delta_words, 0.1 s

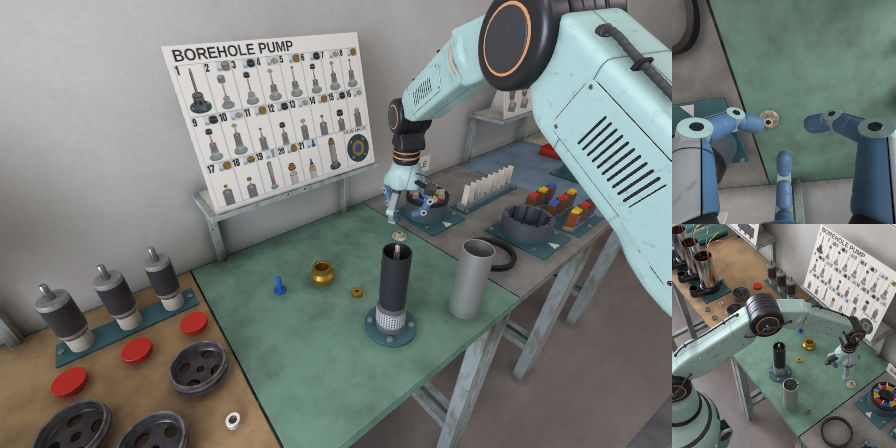R 153 439 698, 1 100 0, -100 1 5, 48, tips 0 -32 133, 28 16 133, -28 16 133. Base. Camera 1336, -2 55 84, 100 3 0

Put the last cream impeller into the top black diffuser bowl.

R right 7 down 31 away 31 tipaway 1 cw 1t500500501i500500500m500500500 B500500500
